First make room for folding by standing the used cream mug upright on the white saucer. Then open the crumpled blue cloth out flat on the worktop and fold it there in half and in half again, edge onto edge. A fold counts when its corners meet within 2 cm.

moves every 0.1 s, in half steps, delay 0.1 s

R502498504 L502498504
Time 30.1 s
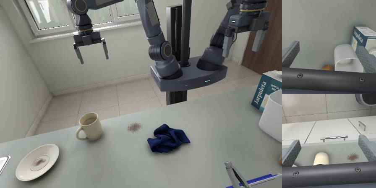C534 R437562418500600500598500520110e497495467 L586559382500600500598500520110e623500451

R501502497497500499500
R502506490493502499500
R500516478488502499500
R500526464481504498500
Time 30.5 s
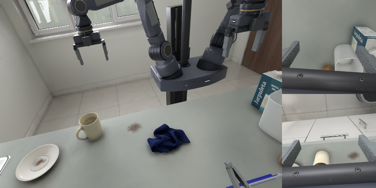C534 R436564416501600496598500519110e497495467 L586558382500600500598500520110e623500451

R499538445472504498500
R498548429465506497500
R497556419460508495500
R498560410455508495500
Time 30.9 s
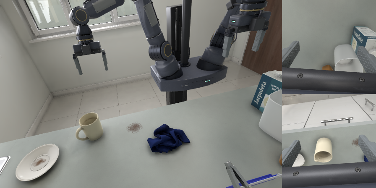C534 R436575401503596472599501514110e493496463 L586558382500600500598500520110e623500451

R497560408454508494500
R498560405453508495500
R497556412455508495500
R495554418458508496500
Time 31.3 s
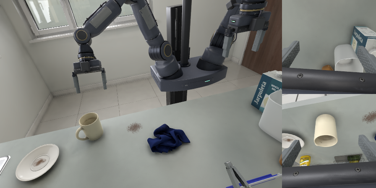C534 R435588381504582443600501508110e486499455 L586559382500600500598500520110e623500451

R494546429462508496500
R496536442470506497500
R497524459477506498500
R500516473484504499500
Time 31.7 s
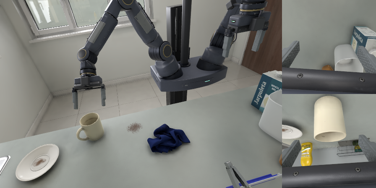C534 R433596368502567426600500503110e478505448 L586558382500600500598500520110e623500451

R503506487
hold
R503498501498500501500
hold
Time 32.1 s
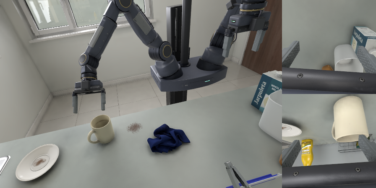C534 R433598366502564423600500503110e477506447 L586558382500600500598500520110e623499451

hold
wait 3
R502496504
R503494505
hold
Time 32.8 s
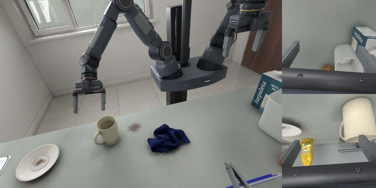C534 R433597366502564423600500503110e477506447 L586558382500600500598500520110e623500451

hold
R503498501
R508498498
R518498496
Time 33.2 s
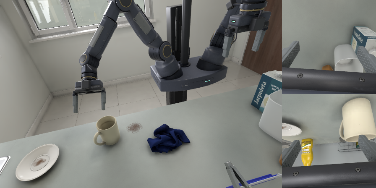C534 R434597366502564423600500503110e477506447 L586558382500600500598500520110e623500451

R531498491
R543498488
R552496483
R557496480
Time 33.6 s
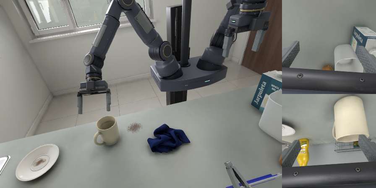C534 R442597362502564423600500502110e479504448 L586558382500600500598500520110e623500451

R555498481
R550498484
R535498489
R523498493
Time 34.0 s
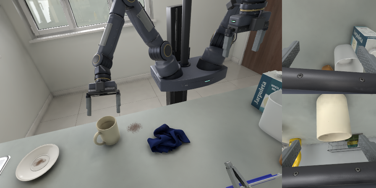C534 R452597359502564423600500502110e481503449 L586558382500600500598500520110e623500451

hold
R505498502
hold
hold
R503506496500498500500
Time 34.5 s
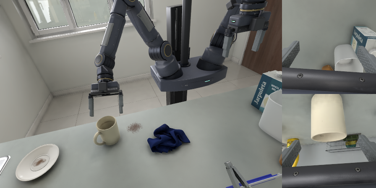C534 R453597358502564423600500502110e482503449 L586558382500600500598500520110e623500451

R502518490500494500500
R504536480500490500500
R505548475500488500500
R506554472500488500500
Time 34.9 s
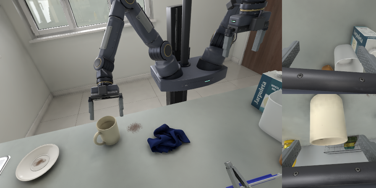C534 R454603355506564424600500508110e477507443 L586558382500600500598500520110e623500451

R505554473500488500500
R504540480500490500500
R503524487500494500500
R504510496
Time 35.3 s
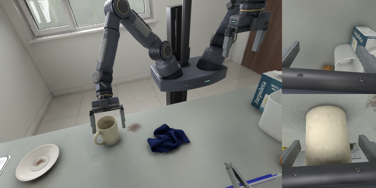C534 R454613349512565425599500516110e471514436 L586559382500600500598500520110e623499451

hold
hold
R501498502500500500460
R501498502500500500460
R501498502498500501460
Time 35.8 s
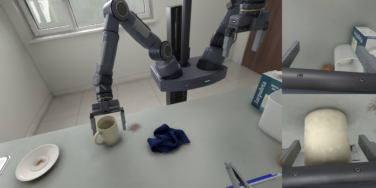C534 R455614349513565425599500516110e471515435 L586558382500600500598500520110e623499451

hold
R502498504500500500460
R502498504500500500460
R503496501500500500460
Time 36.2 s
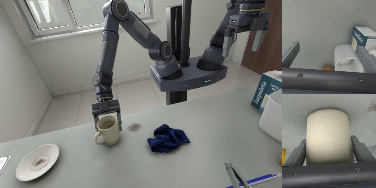C534 R455615349512564424599500516078e471515436 L586558382500600500598500520110e623499451

R503496501500500500490
R503496501500498500490
R501496502500500500490
hold
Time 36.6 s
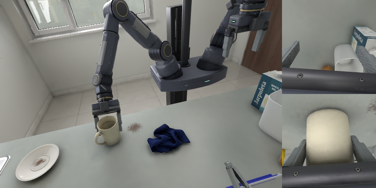C534 R455614349513565425599500516078e471515435 L586558382500600500598500520110e623500451

hold
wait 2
R502490504
R502480504
R501466502
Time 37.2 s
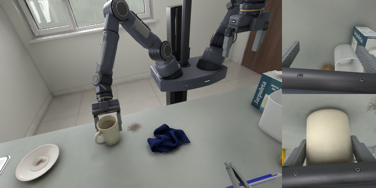C534 R455613349512565425599500516078e472514436 L586558382500600500598500520110e623499451

R501460502
R501462502
R502472504
R502484504
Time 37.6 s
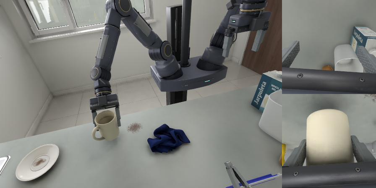C534 R455606349512565425599500516078e475510439 L586558382500600500598500520110e623499451

hold
R501496502
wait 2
R493496499
R482496495498504501500
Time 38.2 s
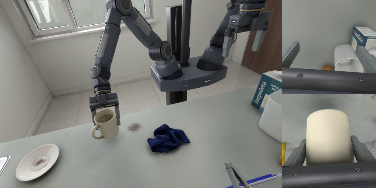C534 R454606349512565425599500516078e475510438 L586558382500600500598500520110e623499451

R466496490498510501500
R450496485498514501500
R432498480500518500500
R418498474500520500500
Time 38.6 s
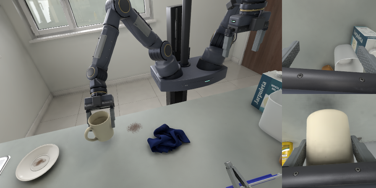C534 R446606346507564424600500509078e473513436 L586558382500600500598500520110e623499451

R410496471498522501500
R405494471498526501500
R405494471498526501500
R404494469498526501500
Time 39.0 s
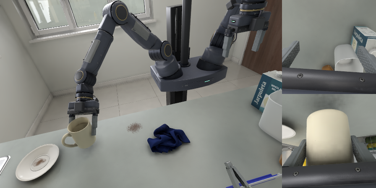C534 R426606339494564424600500491078e470520429 L586558382500600500598500520110e623499451

R404496469500526500500
R403494470500526500500
R405494471498524501500
R404496474498526501500
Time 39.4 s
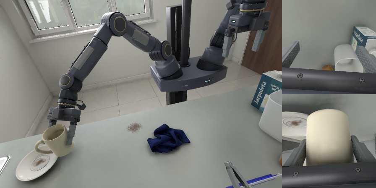C534 R405606332480565426596499473078e467530419 L586558382500600500598500520110e623499451

R417498477498522501500
R429500479499520503500
R447504484499516503500
R466504490498510501500
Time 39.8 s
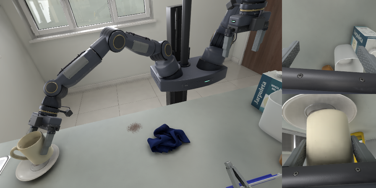C534 R388607327469565430591500459078e465543412 L586558382500600500598500520110e623499451

R479504497
R492502502500502500500
R499500503
hold
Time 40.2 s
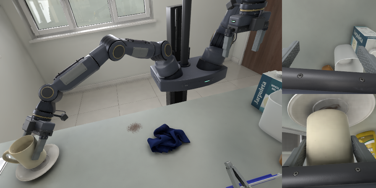C534 R384609326466565431590499456078e464547411 L586558382500600500598500520110e623499451

hold
R502496504
R502500504
R502502504
R502506504
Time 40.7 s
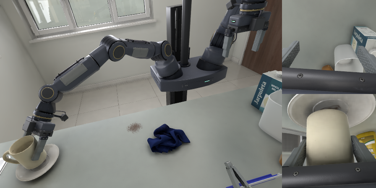C534 R384610326466565432590500456078e464547411 L586558382500600500598500520110e623499451

R502506504
R504506503
R504504503
R503506501
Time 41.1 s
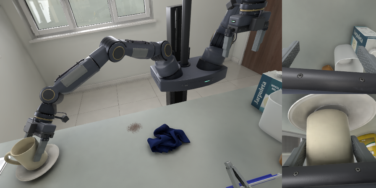C534 R384612326466565431590499456078e463548411 L586558382500600500598500520110e623499451

R501506502
R502506504
R502496504
hold
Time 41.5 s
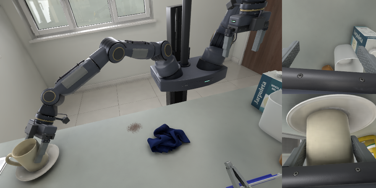C534 R384613326466564431590500456078e463549410 L586558382500600500598500520110e623499451

hold
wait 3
R502496504500500500532
hold
hold
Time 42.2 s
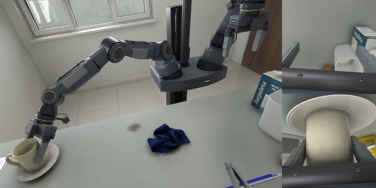C534 R384613326466565432590500456078e463549410 L586558382500600500598500520110e623499451

hold
hold
hold
R501498502
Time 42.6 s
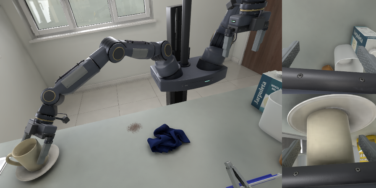C534 R384613326466565432590500456110e463549410 L586558382500600500598500520110e623499451

hold
hold
hold
R504490509
R507482514
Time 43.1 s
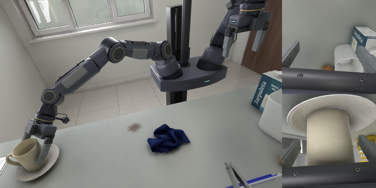C534 R384613326466565432590500456110e463548411 L586558382500600500598500520110e623499451

R512468523
R518458531
R528446542501498502500
R534442546505496502494
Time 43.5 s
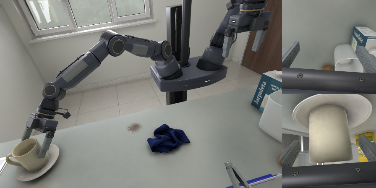C534 R387606331466565431590500456110e466536416 L586558382500600500598500520110e623499451

R546446542513490500500
R561454537521484501483
R576462531530478501500
R588468525537472502473 L501500502
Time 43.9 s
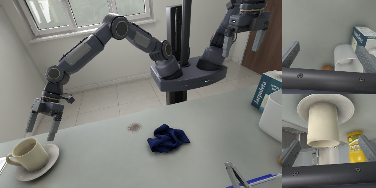C534 R397596339471571436593505464104e474522420 L586558382500600500598500520110e623499451

R594476523541470502500 L495506498498502501500
R594478523544468503488 L487514491496506502490
R596476522546468502500 L474528479492512502500
R597474523544466503490e552482488 L462542468489516501477
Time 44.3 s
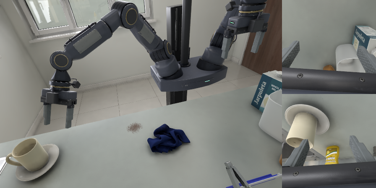C534 R417591343482587455598514489071e485515419 L583561380500600499599501517110e621500449

R593478525537466502500 L447558457486522503500
R592482528531464500497 L434570448482526504475
R589488531520460495500 L429574444480528505500
R588494534508458489500 L424578442480530505487
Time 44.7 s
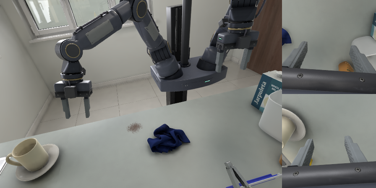C534 R437587348491596474597514518058e493510422 L571574370497599488600503500074e615505441

R584500539495456485500 L426578441480530505500
R586504542488454479496 L423580440480530505488
R584504543485454479500 L426578441480530505500
R584504543484454477500 L425578439479530506487
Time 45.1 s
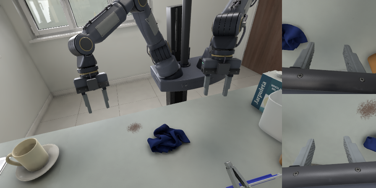C534 R455587356512595470587505549054e491503435 L554591357489597477597505477049e606515430

R582504544482454478500 L426576441479530506500
R580504543482456478496 L428572444480528505490
R569504539486462480500 L438562452484524504500
R557502534489468483500 L452550461487520504500
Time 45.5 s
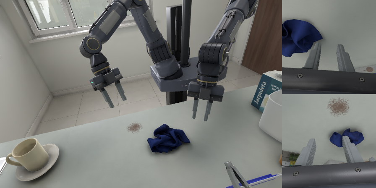C534 R472589365537587466567500574050e489501443 L539608345480592467590504457026e597529420

R541500524492478488500 L470530475490514503500
R526498516495486494500 L483518484492508502500
R513498509498492496500 L492508493
hold
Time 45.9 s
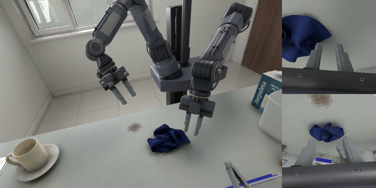C534 R479589369548582468555500583050e489501444 L532614340476590464586502448026e594535417

R501500502
hold
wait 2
L502496504
hold
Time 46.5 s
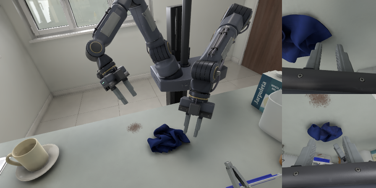C534 R479589369548582468555500583050e489501444 L532614340476590464586502449026e594534418

L502496504
hold
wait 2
L500506500498502501500
L496516497
